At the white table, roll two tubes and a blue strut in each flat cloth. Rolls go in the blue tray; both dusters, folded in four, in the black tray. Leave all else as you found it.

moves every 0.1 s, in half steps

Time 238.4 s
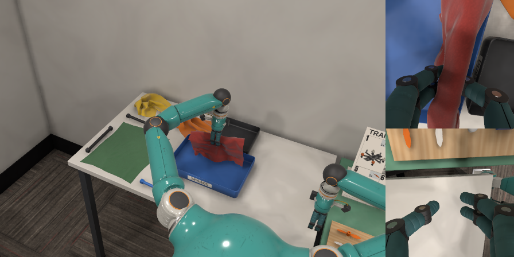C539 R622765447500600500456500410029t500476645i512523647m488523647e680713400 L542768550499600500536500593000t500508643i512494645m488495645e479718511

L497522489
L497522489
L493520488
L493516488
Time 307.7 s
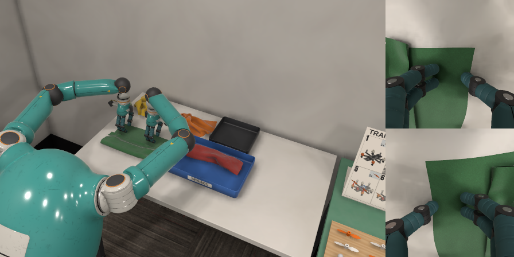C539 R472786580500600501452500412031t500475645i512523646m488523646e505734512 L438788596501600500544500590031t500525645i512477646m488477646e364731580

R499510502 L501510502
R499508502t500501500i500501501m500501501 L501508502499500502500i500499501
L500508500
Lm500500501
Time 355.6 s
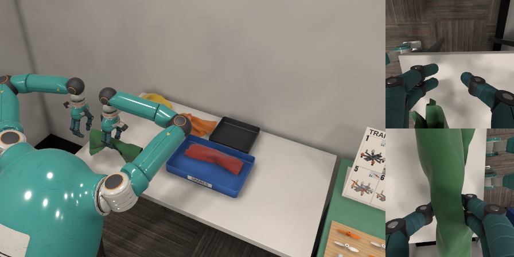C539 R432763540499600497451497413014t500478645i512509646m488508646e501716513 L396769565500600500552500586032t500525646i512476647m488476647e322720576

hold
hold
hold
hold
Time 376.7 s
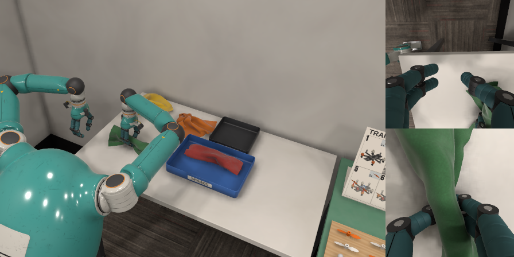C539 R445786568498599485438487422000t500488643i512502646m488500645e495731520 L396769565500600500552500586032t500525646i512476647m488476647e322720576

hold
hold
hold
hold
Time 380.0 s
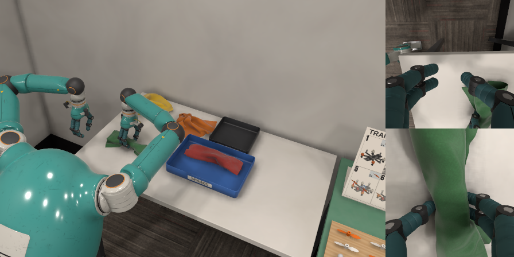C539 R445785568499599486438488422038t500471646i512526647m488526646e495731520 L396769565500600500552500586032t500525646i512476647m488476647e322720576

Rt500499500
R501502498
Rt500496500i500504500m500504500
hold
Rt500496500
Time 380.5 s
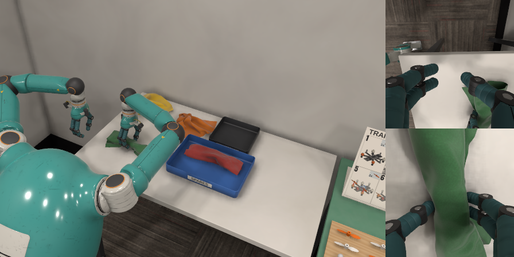C539 R445785568499599486438488422043t500470646i512529647m488529646e495731519 L396769565500600500552500586032t500525646i512476647m488476647e322720576

Rt500496500i500501500m500501500
Rt500494500i500503500m500503500
Rt500493500
hold
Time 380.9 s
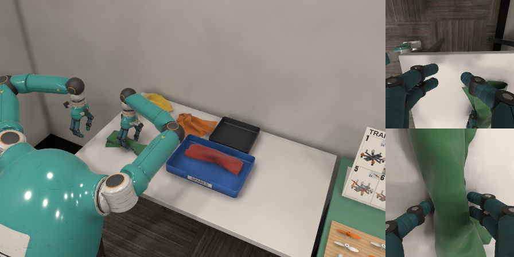C539 R445785567499599486438488422051t500465645i512533647m488533646e495731519 L396769565500600500552500586032t500525646i512476647m488476647e322720576

Rt500495500
Rt500493500i500504500m500504500
hold
hold
hold
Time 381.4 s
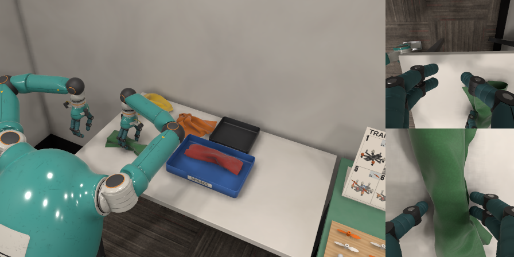C539 R445785567499599486438488422060t500460645i512537647m488537646e495731519 L396769565500600500552500586032t500525646i512476647m488476647e322720576

Rt500494500i500504500m500504500
hold
Rt500491500i500506500m500506500
hold
hold
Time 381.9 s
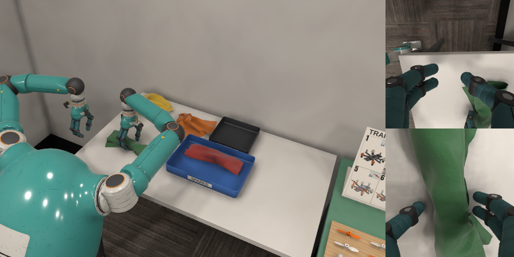C539 R445785567499599486438488422071t500454645i512542647m488542646e495731519 L396769565500600500552500586032t500525646i512476647m488476647e322720576

Rt500496501
Rt500494501i500504500m500504500
Rm500503500
Rt500493500i500505500m500505500
Ri500503500m500503500
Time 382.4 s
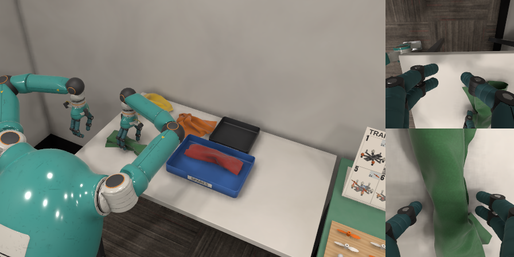C539 R445784567499599486438488422078t500450646i512546647m488545646e495730519 L396769565500600500552499586032t500525646i512476647m488476647e322720576

hold
hold
R500492500499500502500t500500499i500499500m500498500 L501500504i500501500m500501500
R500478500503498503500t500511500i500490500m500489500 L502500509499498498500
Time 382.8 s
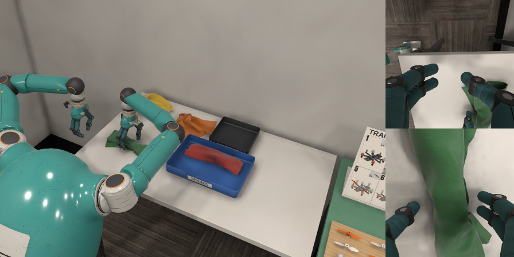C539 R445783567498599486439488422082t500448645i512547647m488547646e495730519 L396769565500600500552500586031t500525646i512476647m488476647e322720576

R500466500505498504500t500515500i500488500m500488500 L503502511
R501464498505496504500i500488500m500488500e509474492 L501502513497498495500
R503468497507496504500t500508500i500488500m500488500e513478489 L502502513497498495500
R504472495507496504500t500511500i500488500m500488500 L502502515497496495500
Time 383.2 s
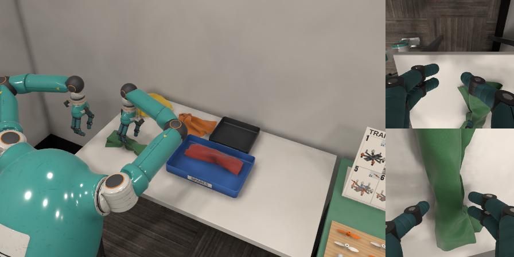C539 R445776567496600491441491420053t500462645i512532647m488532647e497726517 L397769568504600498550500587031t500525646i512477646m488477647e321721576

R512476489508496502500t500511500i500489500m500490500 L504502516497496495500
R522478481508494502500t500511500i500494500m500495500 L504502516497496495500
R532482474509494505500t500505500i500496500m500497500 L506504516497496495500
R542486468509494505500t500501500m500499500 L506504516496496493500
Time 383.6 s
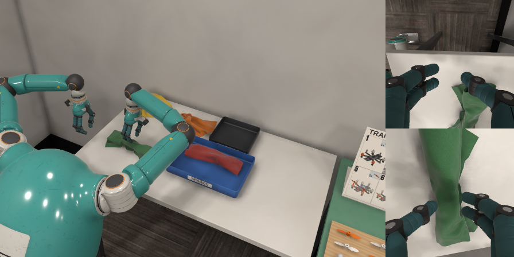C539 R451772563494600498445495417034t500474645i512524647m488524647e504725512 L398770572508600496547500588031t500525646i512477646m488477647e319722576

R547490466510492503500t500503499i500496499m500496499 L508504517496498493500
R547492466510492503500t500501500i500499500m500500501 L508504517498498493500
R547496468507494506500t500504499i500498499m500498499e546500449 L508504517498498493500
R544500471504496507500t500501500i500501500m500501500e545498444 L506504516498498493500
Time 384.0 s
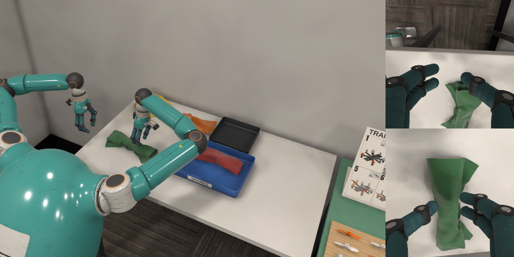C539 R461771555490599504449498414029t500476645i512522646m488523646e515725501 L400771575513599494546500589031t500525646i512477646m488477647e318723575

R541500472504498507500 L506506516497498495500
R541500474504498509500 L508506515497500495500
R541502474504496509500 L508506515495500495500
R540504476504498507500i500501500 L508506515496498493500
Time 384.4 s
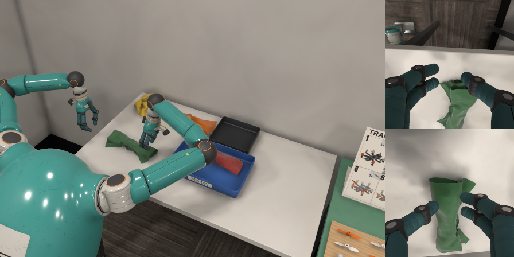C539 R469771550484598507451498413030t500476645i512523646m488523646e523725489 L401772578517598491545500589031t500525646i512477646m488477647e318724575

R538504477504498507500 L509506513498498493500
R535504479504498507500 L507504512497498495500
R533504480502498507500 L507504510497500495500
R532504484503498505500 L507504510499500496500
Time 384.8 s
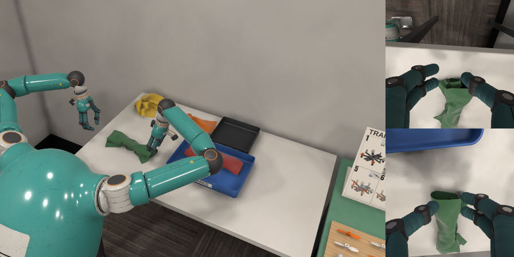C539 R477772546479597509452498412030t500476645i512523646m488523646e528727479 L403773581521597489545500590031t500525646i512477646m488477647e317726575

R527506485503498505500 L506504510499498496500
R523506486503498505500 L506504508
hold
R504502499
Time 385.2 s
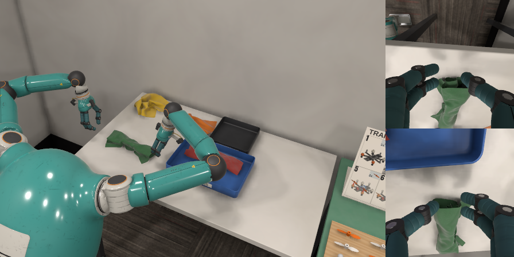C539 R480772543476597511453499412030t500476645i512523646m488523646e530727473 L404774582523597489544500590031t500525646i512477646m488477647e318726576

hold
hold
R494500498499494498500t500502500i500498500m500498500 L504500493502506501500t500499500
R488500499500490494500t500503499i500497499 L510500486503510503500t500496499i500503499m500503499
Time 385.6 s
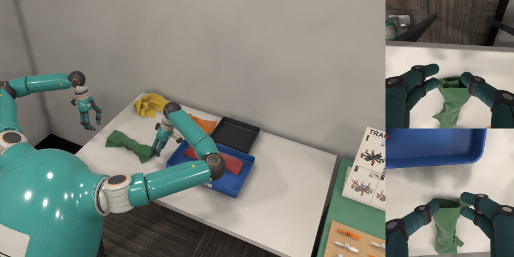C539 R480773543477597510455499410029t500477645i512523646m488523646e530727473 L405774581522597489546499589030t500524646i512477646m488477647e318727576

R484500499500486492500t500502500i500498500 L516500482505514505500t500498500i500502500m500502500
R480502498498482491500t500504499i500497499m500497499 L519500478507516506500t500495499i500503499m500504499e530494511
R478502498499480489500t500500501i500500501m500499501 L520502474507518506500t500500501i500501500m500501500e532492511
R475502499499478487500t500503500i500497500m500497500 L520502473506520508500
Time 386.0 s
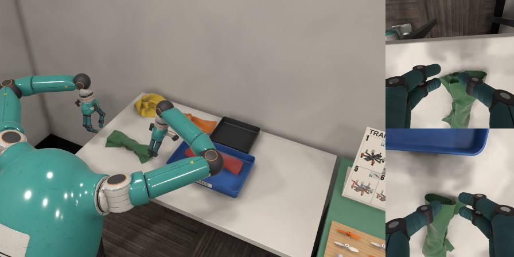C539 R475773543484598507468501405024t500479645i512521646m488521646e528727478 L409774576516598491557498582024t500521645i512479646m488480646e324726578

R473502499499478487500t500498501i500501501m500501501 L522504473508522509500i500500501
R471502500499476489500 L522504473509522507500
R469504499499476489500i500501500m500501500 L522504473508524509500
R469508499499476489500 L522506473508524509500t500500499
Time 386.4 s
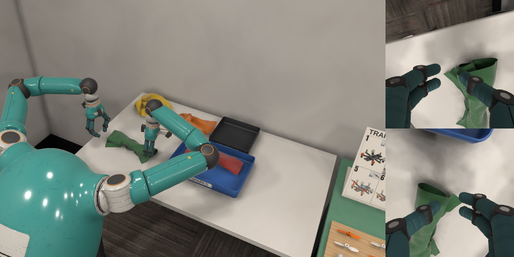C539 R469774543491600504485503401026t500478645i512521647m488521647e525727486 L413775570509599495570497571026t500522646i512479647m488480646e332726580

R470510502498476491500e482494532 L522510475506522508500
R470512502496476493500e480494534 L519512476504520507500
R472512502496478493500e480502534 L517514478504520507500
R475512501498480493500 L516514480505518505500
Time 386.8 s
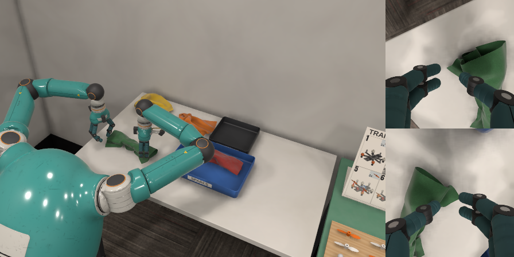C539 R463776543497600500502500400026t500478645i512521646m488521646e521727493 L417778565503600498581499559026t500522645i512479647m488480646e341726581

R477512502500484494500 L513514483505516505500
R480510503499486496500 L510512486503512505500
R489506501499492498500 L507508491501508502500
hold
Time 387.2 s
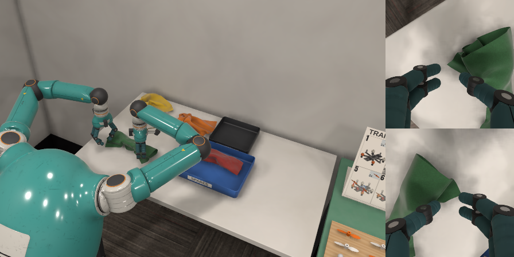C539 R460778543500600500510500401026t500478645i512521646m488521646e518728497 L419780563500600500585500553026t500522645i512479647m488480646e346727581

hold
hold
R500500500500496500500t500502500i500499500m500499500 L501500502500506500500i500499500m500499501
R500500500500490500500t500507498i500495499m500495499 L501500502500514500500
R498502499500486500500t500502500i500499500m500498500 L504502501500520500500m500499500e504494499
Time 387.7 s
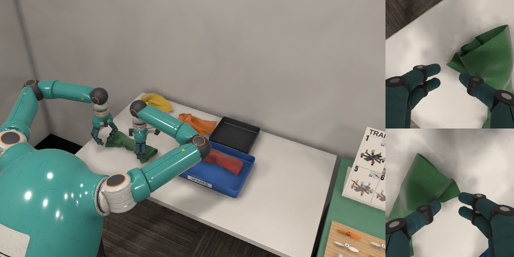C539 R460778543500600500514500401023t500480645i512520646m488520646e518728497 L419779563500600500587500549026t500522645i512479647m488479647e346728582

R498502499500484500500t500507498i500494499m500494499 L504502501500522500500
R498502499500484500500t500501500i500499500m500499500 L506502502500526500500
R500502500500482500500t500498501i500501501m500501501 L506502502500528500500
R500504500500480500500 L505504504500530500500
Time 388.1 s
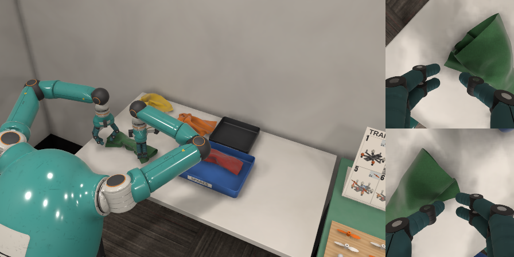C539 R460779543500600500526500403016t500483644i512517646m488517646e518728498 L420780564500600500595500532027t500522645i512478647m488478646e347727581

R500504500500480500500 L505504504500530500500
R498504501500480500500m500501500 L505504504500530500500
R498506501500480500500 L505506504502530501500
R499510502500480500500 L505508504502530501500
